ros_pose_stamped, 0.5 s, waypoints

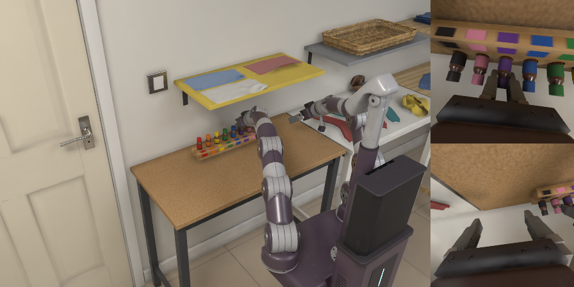R 549 -348 112, 77 0 -64, 0 100 0, 92. L 697 -109 76, 75 -13 -65, 17 98 1, 24. Base. Camera -606 872 1027, 71 -45 -54, -55 -84 -2
right_pose: {position: {x: 0.5492, y: -0.3476, z: 0.1124}, orientation: {x: 0.001, y: 0.905, z: 0.002, w: 0.426}}
right_gripper: {position: 0.0921}
left_pose: {position: {x: 0.6970, y: -0.1086, z: 0.0757}, orientation: {x: 0.080, y: 0.905, z: -0.034, w: 0.416}}
left_gripper: {position: 0.0236}
base: {forward: 0.0000, left: 0.0000, turn_left: 0.000}

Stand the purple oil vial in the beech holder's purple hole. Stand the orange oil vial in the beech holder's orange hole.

right_pose: {position: {x: 0.5491, y: -0.3477, z: 0.1127}, orientation: {x: 0.001, y: 0.905, z: 0.002, w: 0.426}}
left_pose: {position: {x: 0.6976, y: -0.1083, z: 0.0754}, orientation: {x: 0.080, y: 0.904, z: -0.034, w: 0.419}}
left_gripper: {position: 0.0386}
base: {forward: 0.0000, left: -0.0001, turn_left: 0.000}
